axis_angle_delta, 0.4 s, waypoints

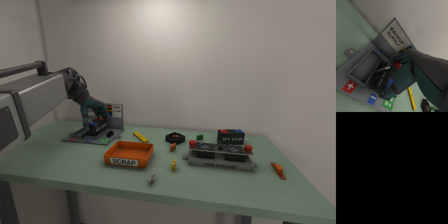R 766 264 896, 1 -18 -98, 99 13 -1, 93, tips 15 -7 122, 21 104 118, 5 99 123, -12 101 119, -28 96 102. Base. Camera 172 -242 1157, 92 27 -27, 29 -96 2

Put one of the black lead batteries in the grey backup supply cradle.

position: 0.0 0.1 -0.9; rotation: -0.38 0.86 0.35 0.2; gripper: 7.8; thumb: -0.1 5.2 -0.5; index: 0.0 -2.1 0.4; middle: -0.1 -1.8 -0.1; ring: 0.1 -0.9 0.2; little: 0.0 0.0 0.0
base: 0.0 0.0 0.0
